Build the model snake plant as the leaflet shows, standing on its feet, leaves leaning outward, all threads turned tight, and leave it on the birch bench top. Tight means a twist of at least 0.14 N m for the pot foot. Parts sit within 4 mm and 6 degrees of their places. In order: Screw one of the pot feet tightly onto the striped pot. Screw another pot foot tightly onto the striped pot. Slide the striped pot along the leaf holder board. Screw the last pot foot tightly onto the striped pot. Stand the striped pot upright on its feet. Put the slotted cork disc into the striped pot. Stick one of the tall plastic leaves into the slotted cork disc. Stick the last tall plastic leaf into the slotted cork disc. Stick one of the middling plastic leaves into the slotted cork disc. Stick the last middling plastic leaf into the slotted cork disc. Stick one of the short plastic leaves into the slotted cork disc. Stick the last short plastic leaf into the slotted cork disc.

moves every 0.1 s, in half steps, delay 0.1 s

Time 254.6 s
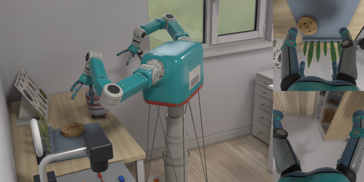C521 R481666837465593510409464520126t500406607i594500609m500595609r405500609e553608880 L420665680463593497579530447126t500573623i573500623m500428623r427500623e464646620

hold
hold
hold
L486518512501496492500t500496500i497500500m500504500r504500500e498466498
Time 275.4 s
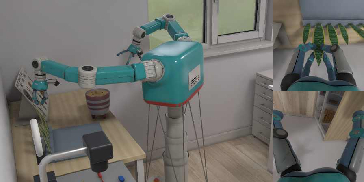C521 R481666837465593510409464520126t500406607i594500609m500595609r405500609e553608880 L362673685485599496586511450016t500514623i515500624m500485623r485500624e434631656

Lt500494500i494500500m500506500r506500500
Lt500494499i494500499m500506499r506500499
Lt500497499i494500499m500506499r507500499
Lt500500499m500501499r501500499
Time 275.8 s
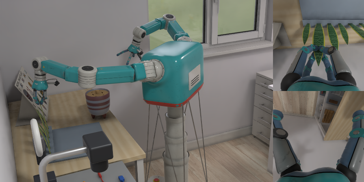C521 R481666837465593510409464520126t500406607i594500609m500595609r405500609e553608880 L362673685485599496586511450005t500509624i509500624m500490624r491500625e434631656

Lt500493496i491500495m500510495r510500494
Lt500487493i483500489m500518489r519500488
Lt500483490i477500483m500524484r524500483
hold
Lr523500484
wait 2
L500486498
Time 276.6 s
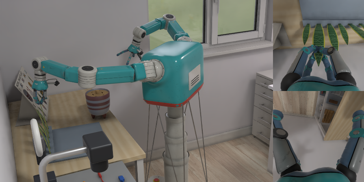C521 R481666837465593510409464520126t500406607i594500609m500595609r405500609e553608880 L362673685486599496586510450001t500506623i508500623m500492623r492500623e434631656

L500472498
L502462500
L502460500
L500464498
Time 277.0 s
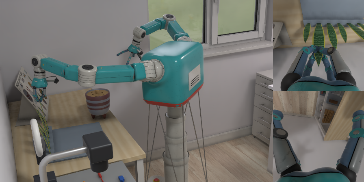C521 R481666837465593510409464520126t500406607i594500609m500595609r405500609e553608880 L362667685486599496586510450001t500506623i508500623m500492623r492500623e434628657

L500470500e499482506
L502482500
L502490498
hold
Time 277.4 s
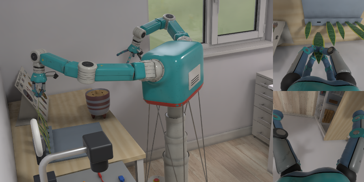C521 R481666837465593510409464520126t500406607i594500609m500595609r405500609e553608880 L362663685485599496586511450000t500506623i507500623m500493623r493500623e434625658

hold
hold
L514474504t500483488i475500481m500524482r525500482
L527452508500498498500t500479484i470500475m500529476r530500475
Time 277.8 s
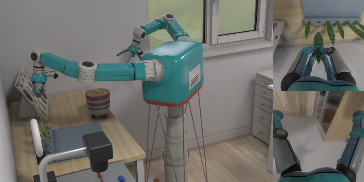C521 R481666837465593510409464520126t500406607i594500609m500595609r405500609e553608880 L362662685486599496586510450000t500506623i507500622m500493623r493500623e435625657

L549442514502498498500t500478484i470500474m500530475
L568442519502498496500t500478484r531500475
L584436525503496494500
L593432532503494494500e524470473
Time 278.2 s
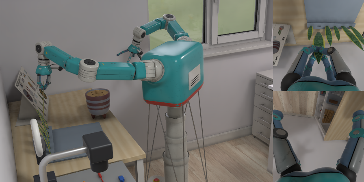C521 R481666837465593510409464520126t500406607i594500609m500595609r405500609e553608880 L374650689488599497587509452000t500506622i507500622m500493622r493500623e438620651

L594432540503494494500e522460483
L593436548503494492500e521452493
L589442560503494490500e515448506
L586446570505494491500e510450515
